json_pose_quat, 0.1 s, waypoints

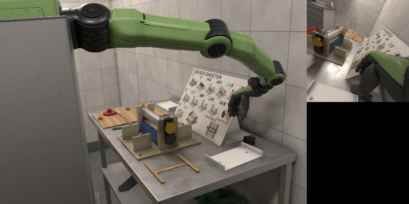R 212 -674 154, 3 23 -97, 99 15 7, 39, tips 15 20 124, 21 74 126, 4 74 125, -13 74 121. Base. Camera -725 -159 533, 94 -19 -28, -22 -97 -6
{"arm": {"position": [0.212, -0.674, 0.154], "rotation": [0.065, -0.645, -0.755, -0.099], "gripper": 0.039, "thumb": [0.015, 0.020, 0.124], "index": [0.021, 0.074, 0.126], "middle": [0.004, 0.074, 0.125], "ring": [-0.013, 0.074, 0.121]}, "base": [0.000, 0.000, 0.000]}

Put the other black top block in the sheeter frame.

{"arm": {"position": [0.216, -0.745, 0.185], "rotation": [-0.008, -0.706, -0.706, -0.046], "thumb": [0.015, 0.021, 0.124], "index": [0.021, 0.074, 0.125]}}
